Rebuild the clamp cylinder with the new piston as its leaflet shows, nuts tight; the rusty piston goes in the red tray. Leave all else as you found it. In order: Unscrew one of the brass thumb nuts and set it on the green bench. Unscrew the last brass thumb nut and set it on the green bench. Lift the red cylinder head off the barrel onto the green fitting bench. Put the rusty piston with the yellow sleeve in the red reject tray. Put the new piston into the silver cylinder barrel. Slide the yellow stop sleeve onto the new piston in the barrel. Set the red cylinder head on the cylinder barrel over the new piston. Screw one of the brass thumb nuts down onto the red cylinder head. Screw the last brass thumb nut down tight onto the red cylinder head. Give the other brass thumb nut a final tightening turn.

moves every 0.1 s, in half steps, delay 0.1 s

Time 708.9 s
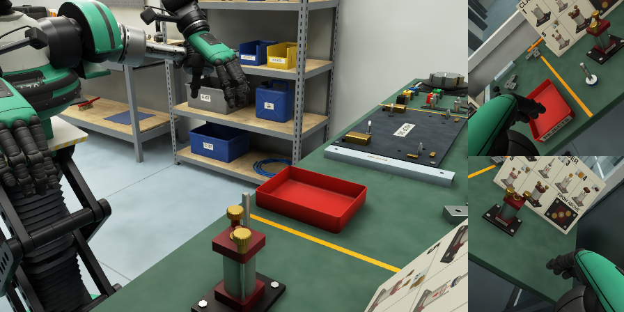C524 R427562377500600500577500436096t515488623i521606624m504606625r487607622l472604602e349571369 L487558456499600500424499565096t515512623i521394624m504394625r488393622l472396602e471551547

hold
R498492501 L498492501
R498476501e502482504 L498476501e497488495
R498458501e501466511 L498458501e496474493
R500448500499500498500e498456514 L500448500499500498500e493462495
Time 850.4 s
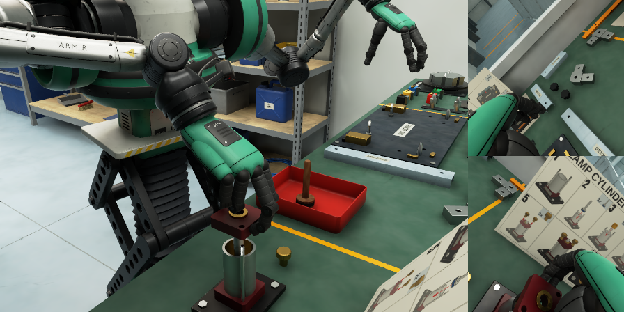C524 R502574364499600500582501442050t515512624i524578625m506578625r490543556l478542551e400510356 L590547485500600500433500574096t515512623i521394624m504394625r488393622l472396602e539560549

R500510500
R500512500
R500512500
R500510500
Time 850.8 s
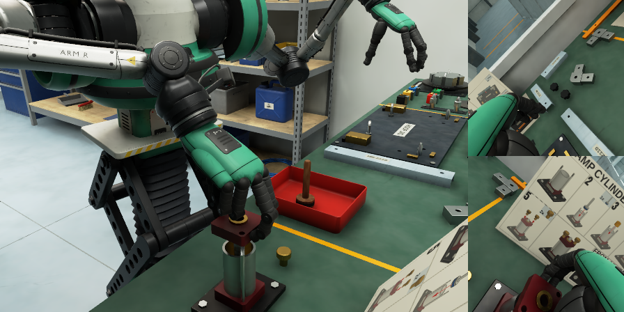C524 R502576364499600500582501442050t515512624i524578625m506578625r490543556l478542551e400511356 L590547485500600500433500574096t515512623i521394624m504394625r488393622l472396602e539560549

R500510500
R498510501
R498512501
R500510500
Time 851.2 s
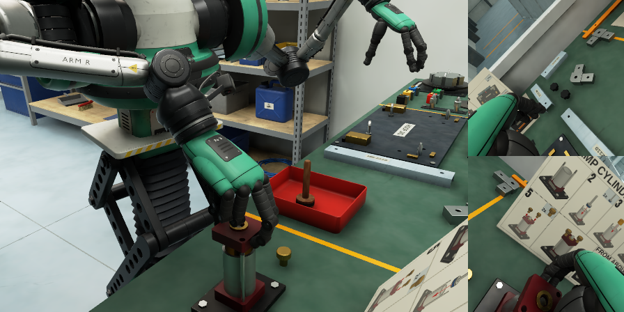C524 R502579364499600500582501442050t515512624i524578625m506578625r490543556l478542551e401512355 L590547485500600500433500574096t515512623i521394624m504394625r488393622l472396602e539560549

R500510500
R500510500
R500512500
R500510500
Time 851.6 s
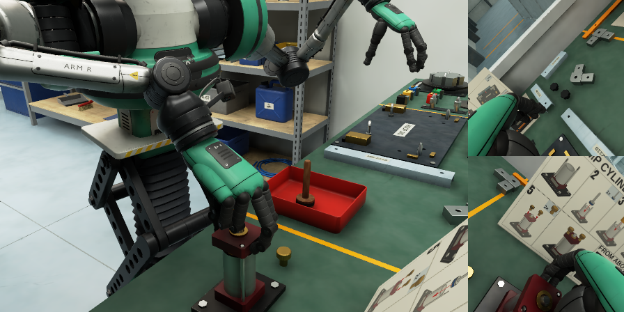C524 R502581364499600500582501442050t515512624i524578625m506578625r490543556l478542551e401513355 L590547485500600500433500574096t515512623i521394624m504394625r488393622l472396602e539560549

R500510500
R500508500
R500506500501502502500
R500498500501500502500
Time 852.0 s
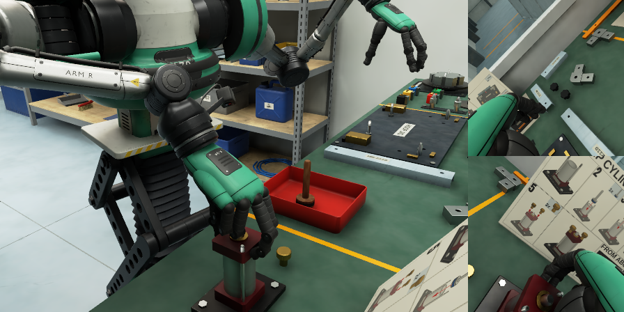C524 R502583364499600499582501442050t515512624i523578625m506578625r490543556l478542551e402513355 L590547485500600500433500574096t515512623i521394624m504394625r488393622l472396602e539560549

hold
hold
hold
hold
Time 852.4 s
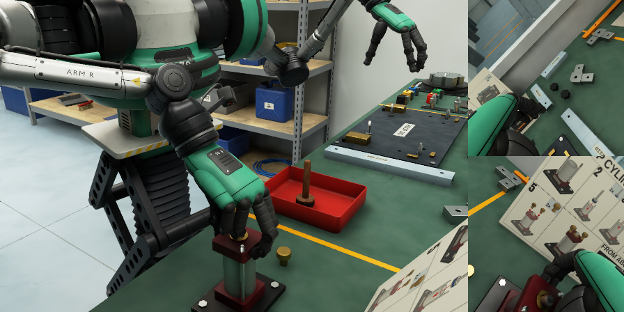C524 R502583364498600500582501443050t515512624i523578625m506578625r490543556l478542551e402513355 L590547485500600500433500574096t515512623i521394624m504394625r488393622l472396602e539560549

hold
Rt500513499i500494500m500493499
R498498501t500501500i500499500m500499500
Rt500499500i500501500m500501500
R498496501t500499500i500501500m500501500
R500490500t500498500i500502500m500502500
R500478500t500498500i500502500m500502500
R500452500t500495500i500506500m500507500r500499502l500499501
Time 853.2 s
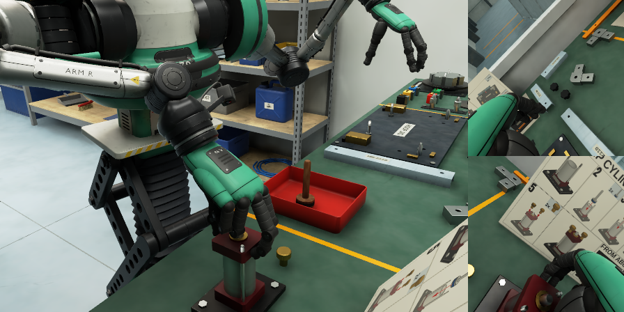C524 R502582364498600500582501442055t515510625i524580626m506580626r490543556l478542551e401513355 L590547485500600500433500574096t515512623i521394624m504394625r488393622l472396602e539560549

R502428504t500497500m500506500r500498506l500500503
R514418520500498500500t500499500r500499504l500499504
R529428539500494500500t500501500r501497504l501498506e531460500
R550466564500490500500r501498504
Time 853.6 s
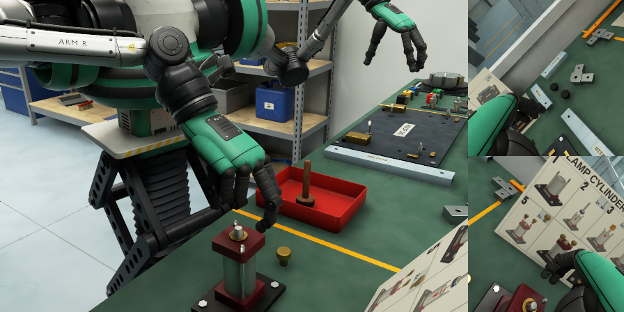C524 R502570365499600500582501443065t515506625i524586626m506587626r490542560l478541554e401509356 L589547485500600500433500574096t515512623i521394624m504394625r488393622l472396602e539560549

R565512581502488499500
R566560583502486499500r500500502l500500502
R557586570501488497500r499500502
R536604545501492497500e571540498
